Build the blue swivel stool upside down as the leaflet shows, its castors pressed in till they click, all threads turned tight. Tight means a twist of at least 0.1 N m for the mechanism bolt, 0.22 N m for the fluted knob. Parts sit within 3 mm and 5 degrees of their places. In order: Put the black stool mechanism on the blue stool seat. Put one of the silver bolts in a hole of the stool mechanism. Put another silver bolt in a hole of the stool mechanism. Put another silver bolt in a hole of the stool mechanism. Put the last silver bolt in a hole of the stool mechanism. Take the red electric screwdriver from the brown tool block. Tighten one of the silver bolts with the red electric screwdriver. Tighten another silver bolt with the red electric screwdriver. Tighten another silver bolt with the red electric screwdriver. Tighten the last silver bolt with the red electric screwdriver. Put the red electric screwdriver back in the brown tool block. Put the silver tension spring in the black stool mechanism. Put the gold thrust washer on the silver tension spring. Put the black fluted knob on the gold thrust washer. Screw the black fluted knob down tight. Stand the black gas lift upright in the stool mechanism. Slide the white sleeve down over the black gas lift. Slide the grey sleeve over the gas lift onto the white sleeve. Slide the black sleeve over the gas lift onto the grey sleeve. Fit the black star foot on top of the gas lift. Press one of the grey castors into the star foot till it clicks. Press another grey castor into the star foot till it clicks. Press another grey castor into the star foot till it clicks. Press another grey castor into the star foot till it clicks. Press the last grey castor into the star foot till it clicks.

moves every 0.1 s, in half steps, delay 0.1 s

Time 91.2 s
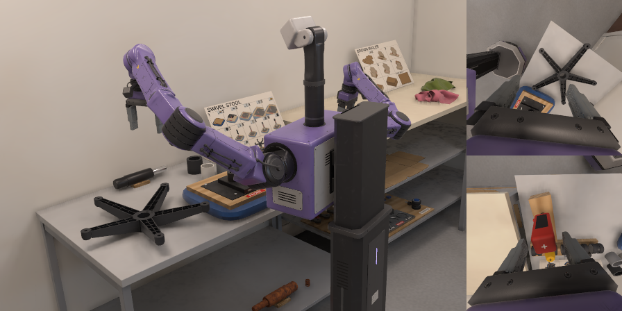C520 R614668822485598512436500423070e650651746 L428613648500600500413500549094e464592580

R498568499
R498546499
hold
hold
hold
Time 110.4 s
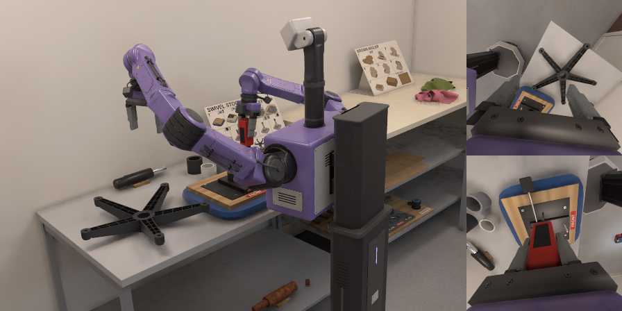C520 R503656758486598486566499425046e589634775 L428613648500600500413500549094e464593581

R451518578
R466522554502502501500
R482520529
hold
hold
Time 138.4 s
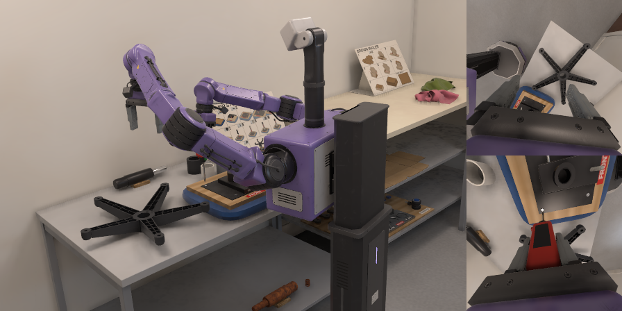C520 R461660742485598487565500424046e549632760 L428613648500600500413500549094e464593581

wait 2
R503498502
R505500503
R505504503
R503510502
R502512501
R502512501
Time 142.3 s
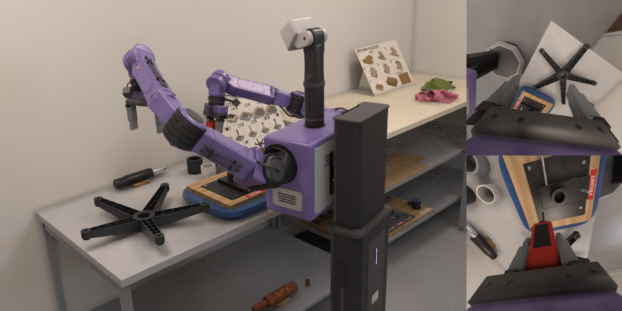C520 R475654750484598488562500421046e561630768 L428613648500600500413500549094e464593581

R630482564500536496500
R630486564500538496500
R631490567500540496500e618510516
R630490568500540496500
R630492568500540496500
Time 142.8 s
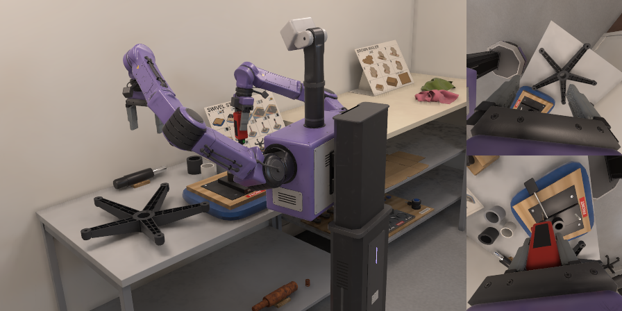C520 R499651762484598492542499409046e587631775 L428613648500600500413500549094e464593581

R629492565500540496500
R629494565502540497500
R631496567501540498500
R631498567501540498500
R631498567501540498500
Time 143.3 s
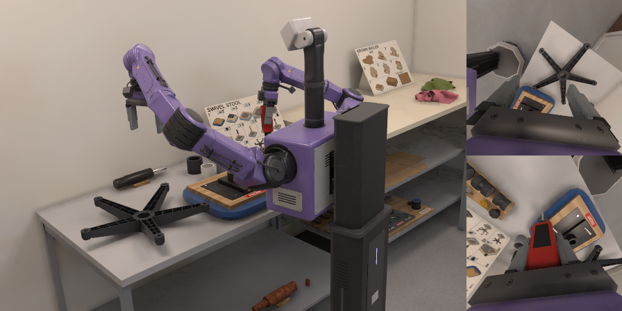C520 R529650778484599498511500401046e613633773 L428613648500600500413500549094e464593581

R631500567501540498500
R628500567503540499500
R630502568502542501500
R630504568502542501500
R631506567502542501500
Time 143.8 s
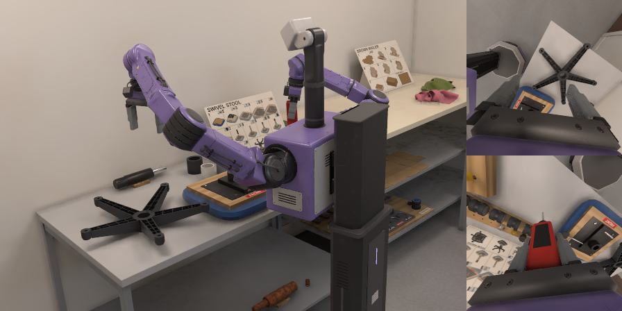C520 R556650792484599503482500402046e635634763 L428613648500600500413500549094e464593581

R631506567502540501500e560502443
R631508567502540501500
R631510567502540501500
R629512565501538503500
R629516565501536503500
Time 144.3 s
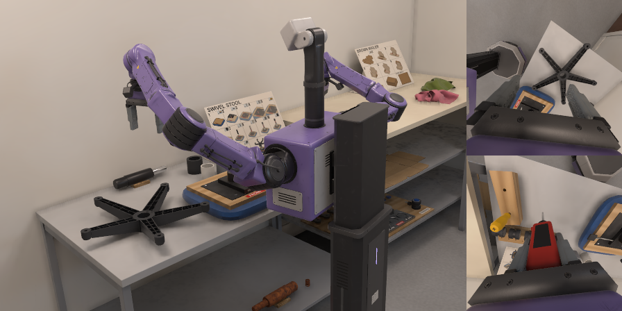C520 R583652807484598508454500411046e648635751 L428613648500600500413500549094e464593581

R627522564501530503500
R621530563502522501500e519502474
R598536551503514499500e515502481
R570536535e510500485
R539526517
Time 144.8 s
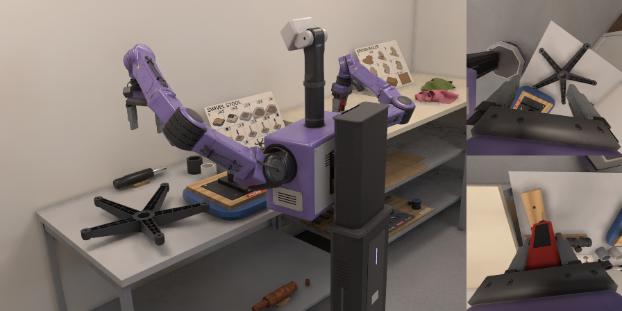C520 R609657820484598512437499422046e653636744 L428613648500600500413500549094e464593581

R516512508
hold
R501500498
hold
R501498498
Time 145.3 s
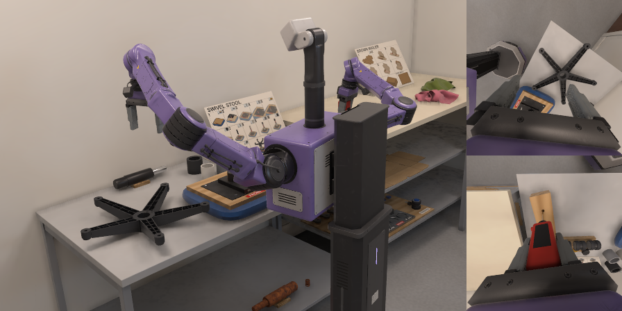C520 R614661822485598513436500423046e654636743 L428613648500600500413500549094e464593581

hold
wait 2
R498498499499502502500
R497502498
R497506498
R499510497
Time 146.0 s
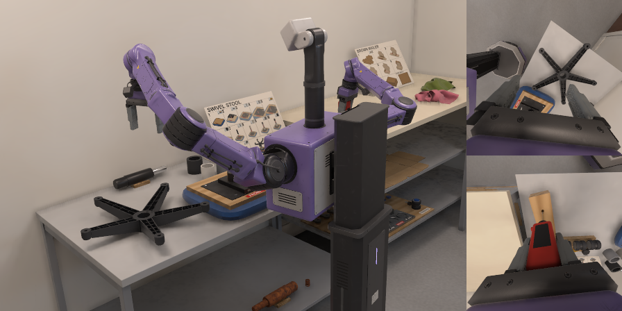C520 R614661822484598512436499424046e654636743 L428613648500600500413500549094e464593581

R501510498
R501512498
R500512500
R498512499
hold
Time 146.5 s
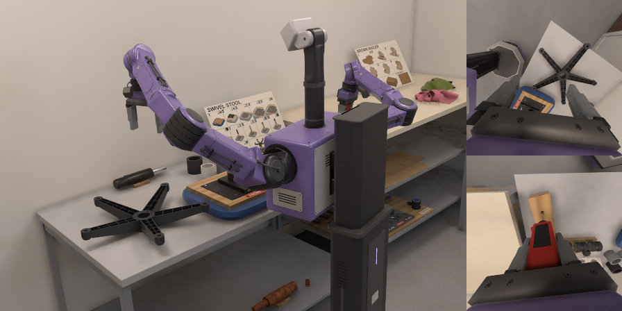C520 R614665822484598512435499424046e654637742 L428613648500600500413500549094e464593581

hold
hold
R500516500
R500534500
R500556500
R501576503
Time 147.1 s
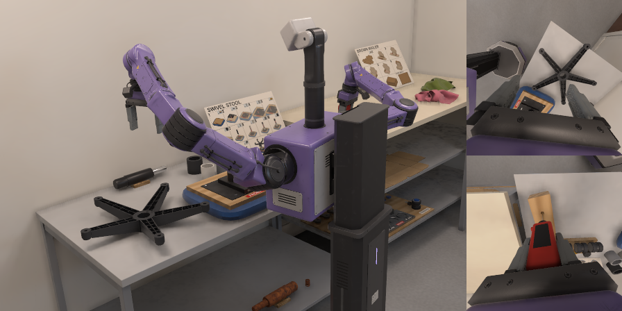C520 R614665822484598513435500424046e655638742 L428613648500600500413500550094e464593581

R500590507
R502566508
R501524498
R498502492
hold
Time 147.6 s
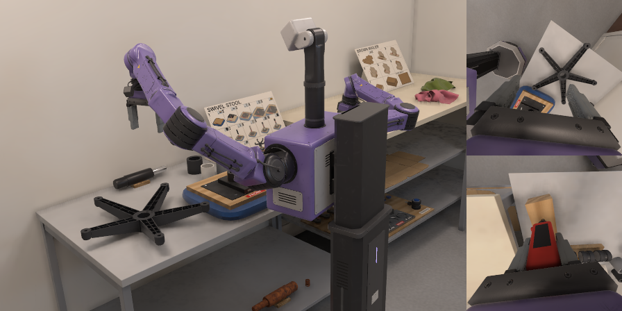C520 R614679823484598512436499424046e656641740 L428613649500600500413500550094e464593581

hold
hold
hold
hold
R501500498500500500520
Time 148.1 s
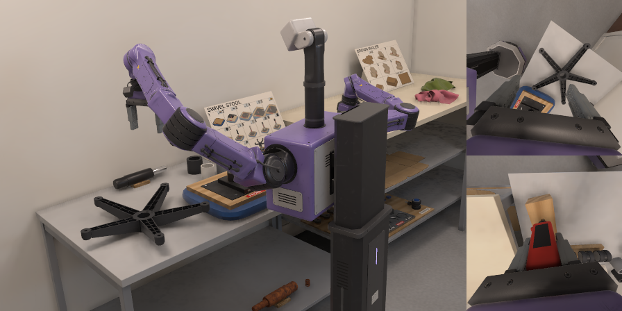C520 R614679822484598512436499424046e656641740 L428613648500600500413500549094e464593581

hold
hold
hold
R500500500
hold
